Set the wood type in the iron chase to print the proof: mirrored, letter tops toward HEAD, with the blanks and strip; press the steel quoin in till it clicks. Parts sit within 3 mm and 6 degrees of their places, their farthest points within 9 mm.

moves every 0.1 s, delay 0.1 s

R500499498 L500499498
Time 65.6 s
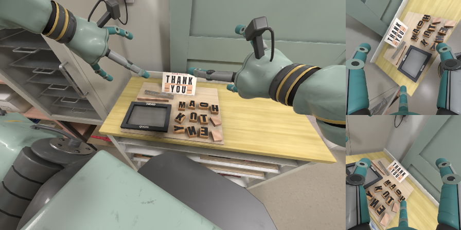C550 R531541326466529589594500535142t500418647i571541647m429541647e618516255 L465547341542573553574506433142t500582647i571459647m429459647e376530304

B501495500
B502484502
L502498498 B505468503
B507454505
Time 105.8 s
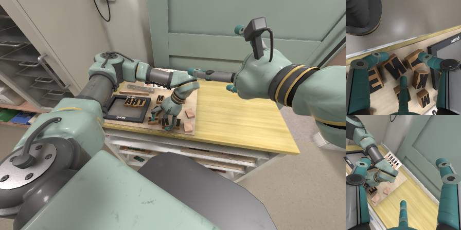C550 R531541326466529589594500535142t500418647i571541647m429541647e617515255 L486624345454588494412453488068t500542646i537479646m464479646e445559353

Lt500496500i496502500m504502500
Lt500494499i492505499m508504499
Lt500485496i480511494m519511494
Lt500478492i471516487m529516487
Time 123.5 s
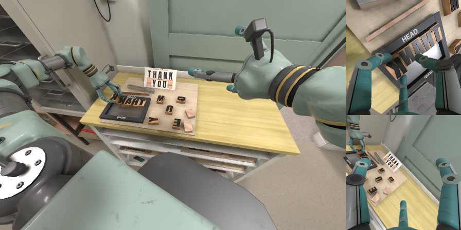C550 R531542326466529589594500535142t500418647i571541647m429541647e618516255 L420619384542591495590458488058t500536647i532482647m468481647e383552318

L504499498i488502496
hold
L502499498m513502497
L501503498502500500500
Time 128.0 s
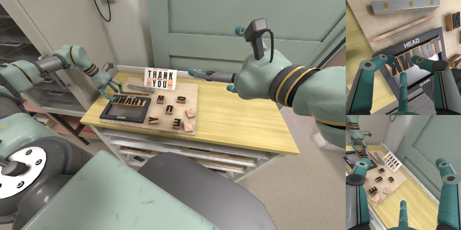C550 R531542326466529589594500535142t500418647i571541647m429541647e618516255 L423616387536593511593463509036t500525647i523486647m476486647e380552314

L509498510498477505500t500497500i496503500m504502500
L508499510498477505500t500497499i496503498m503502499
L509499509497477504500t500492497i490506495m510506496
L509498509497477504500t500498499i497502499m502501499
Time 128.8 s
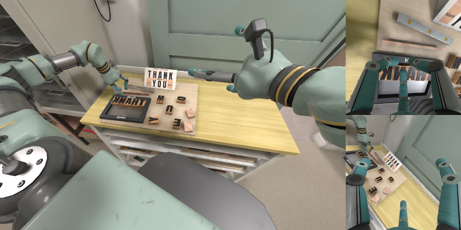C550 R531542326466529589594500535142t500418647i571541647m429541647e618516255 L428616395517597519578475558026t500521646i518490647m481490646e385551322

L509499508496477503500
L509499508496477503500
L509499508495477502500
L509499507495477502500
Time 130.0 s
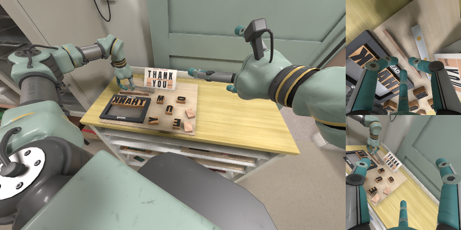C550 R531542326466529589594500535142t500418647i571541647m429541647e618516255 L436618402501600508515492599027t500521646i519489647m481490646e401549337

hold
hold
hold
L501498498
L501498497
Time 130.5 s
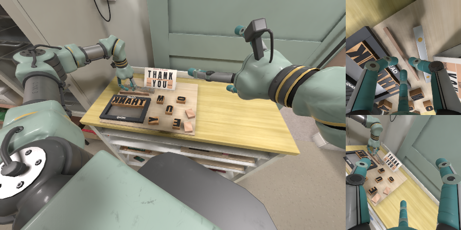C550 R531542326466529589594500535142t500418647i571541647m429541647e618516255 L437619403501600507511493599027t500521646i519489647m481490646e403550337

hold
hold
hold
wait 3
L500509499
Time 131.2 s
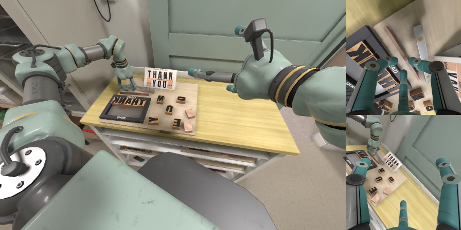C550 R531542326466529589594500535142t500418647i571541647m429541647e618516255 L437619402501600507511493599027t500521646i519489647m481490646e402550337

L501519499
L501527499
L501525499
L500516499
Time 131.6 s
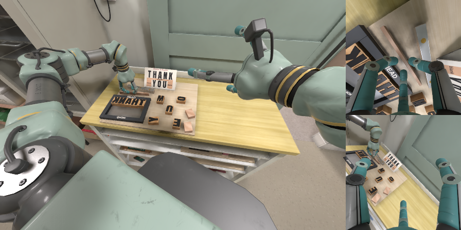C550 R531542326466529589594500535142t500418647i571541647m429541647e618516255 L437627403501600506511493599027t500521646i519489647m481490646e403553338

L500507499
hold
hold
hold
Lt500496500i496502500m503501500
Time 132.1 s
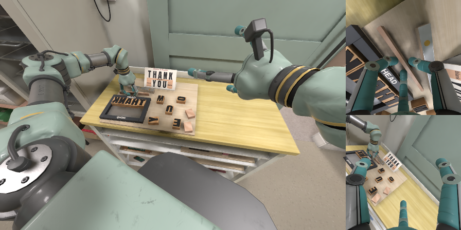C550 R531542326466529589594500535142t500418647i571541647m429541647e618516255 L437629403501600507511493599027t500521646i519489647m481490646e404554338

Lt500495500i495503500m504502500
Lt500495500
Lt500496500i496502499m504502500
Lm504502500
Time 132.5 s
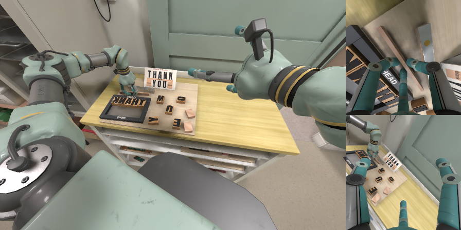C550 R531542326466529589594500535142t500418647i571541647m429541647e618516255 L437629403501600507511493599017t500516647i514492647m485492646e404554338

Lt500494497i491505495m508504496
Lt500486492i481511488m517510489
Lt500482489i478513485m520512485
L501496498t500483491i486512491m513511491
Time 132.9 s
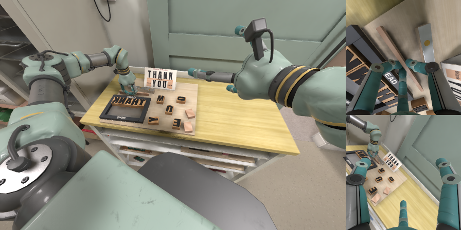C550 R531542326466529589594500535142t500418647i571541647m429541647e618516255 L437629403501600507511493599004t500513645i505494643m493494643e404554338

L501488498t500484492i487512490m513510491
L500477498t500485492
L500465495501499500500t500486492i488511490m512509491
L499460488500497500500t500487493i490510492m511508493
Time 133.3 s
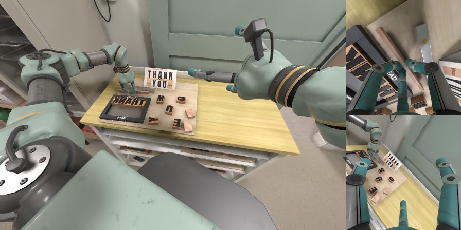C550 R531542326466529589594500535142t500418647i571541647m429541647e618516255 L437623402501600507511493599004t500513645i505494643m493494643e402551337

L497465474500495500500t500488494i491510493m509508494
L495475461500493500500i491509493
L494486451500492501500t500489494m508507494
L494492448500492500500i492508494
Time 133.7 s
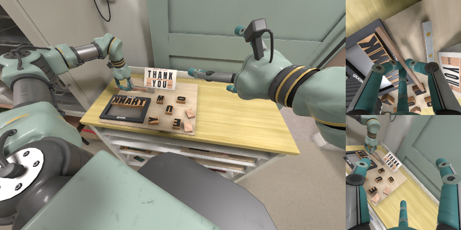C550 R531542326466529589594500535142t500418647i571541647m429541647e618516255 L436614392500600508504492600004t500513646i505494643m493494643e394549330

L494497447499492500500t500490495i493507495m507506495
L494499447499492500500
L494503448499492500500
L495507450500493500500i494507495m506506496
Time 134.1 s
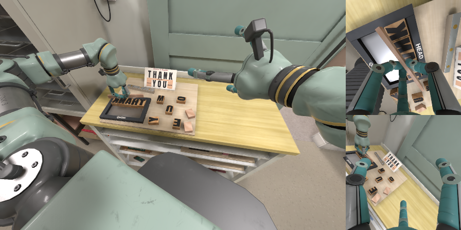C550 R531542326466529589594500535142t500418647i571541647m429541647e618516255 L433614375499600507495493600005t500513646i505494643m493494643e384551320

L496514461500494500500
L497519473500495500500
L498516486
hold
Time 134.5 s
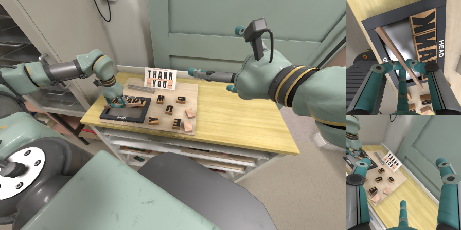C550 R531542326466529589594500535142t500418647i571541647m429541647e618516256 L432620364499600507488493599005t500513646i505494643m493494643e380552315

L501501497499500499500
hold
hold
hold
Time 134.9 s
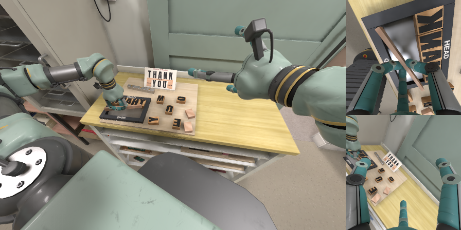C550 R531542326466529589594500535142t500418647i571541647m429541647e618516255 L432620364500600506488494599005t500513646i505494643m493494643e379552314

L500505499501501500500
L501512498502502500500
L501516498502503500500
L501515498501505500500
